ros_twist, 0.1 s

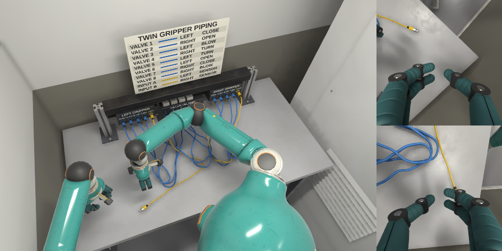R 452 3 123, -5 2 -100, -80 59 5, 15, tips 0 -16 146, 12 16 147, -12 16 147. L 504 175 202, 1 0 -100, 0 100 0, 15, tips 0 17 146, 12 -16 146, -12 -15 147. Base. Camera 86 278 1128, 31 -49 -82, -83 -56 2

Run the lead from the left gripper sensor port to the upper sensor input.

right_twist: {linear: {x: -0.083, y: 0.132, z: -0.167}, angular: {x: -0.01, y: -0.08, z: 0.89}}
right_gripper: {position: 0.023}
right_thumb: {thumb_x: 0.000, thumb_y: -0.030, thumb_z: 0.000}
right_index: {index_x: 0.000, index_y: 0.026, index_z: 0.000}
right_middle: {middle_x: 0.000, middle_y: 0.025, middle_z: 0.000}
left_twist: {linear: {x: 0.000, y: 0.000, z: 0.000}, angular: {x: 0.00, y: 0.00, z: 0.00}}
left_gripper: {position: 0.015}
left_thumb: {thumb_x: 0.000, thumb_y: 0.000, thumb_z: 0.000}
left_index: {index_x: 0.000, index_y: 0.000, index_z: 0.000}
left_middle: {middle_x: 0.000, middle_y: 0.000, middle_z: 0.000}
cmd_vel: {linear: {x: 0.000, y: 0.000}, angular: {z: 0.00}}
